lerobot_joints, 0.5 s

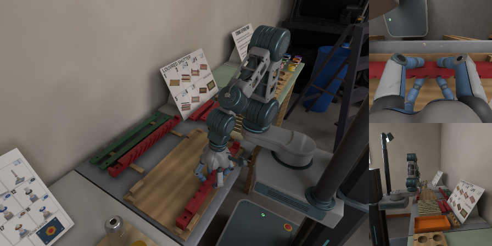R joints 0 -78 2 137 1 41 34, 286 254 44, 2 0 -100, 72 69 1, 48, tips 0 -33 156, 33 0 156, 0 34 156, -34 0 156. Torso joints 585. Base. Camera 84 774 696, 43 -68 -59, -84 -54 1
{"j1.pos": 0.0, "j2.pos": -78.1, "j3.pos": 1.8, "j4.pos": 137.0, "j5.pos": 1.4, "j6.pos": 40.9, "j7.pos": 33.7, "grip.pos": 30, "thumb_x.pos": 0.0, "thumb_y.pos": -33.3, "thumb_z.pos": 155.8, "index_x.pos": 33.4, "index_y.pos": 0.0, "index_z.pos": 156.0, "middle_x.pos": 0.0, "middle_y.pos": 34.1, "middle_z.pos": 156.5, "ring_x.pos": -34.3, "ring_y.pos": 0.0, "ring_z.pos": 156.4, "t1.pos": 584.6, "forward.pos": 0.0, "left.pos": 0.0, "turn_left.pos": 0.0}

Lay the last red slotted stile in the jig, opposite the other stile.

{"j1.pos": 0.0, "j2.pos": -78.2, "j3.pos": 1.4, "j4.pos": 136.9, "j5.pos": 1.4, "j6.pos": 41.4, "j7.pos": 33.7, "grip.pos": 41, "thumb_x.pos": 0.0, "thumb_y.pos": -42.0, "thumb_z.pos": 157.0, "index_x.pos": 41.7, "index_y.pos": 0.0, "index_z.pos": 157.2, "middle_x.pos": 0.0, "middle_y.pos": 42.4, "middle_z.pos": 157.5, "ring_x.pos": -42.6, "ring_y.pos": 0.0, "ring_z.pos": 157.5, "t1.pos": 584.7, "forward.pos": 0.1, "left.pos": 0.0, "turn_left.pos": 0.0}
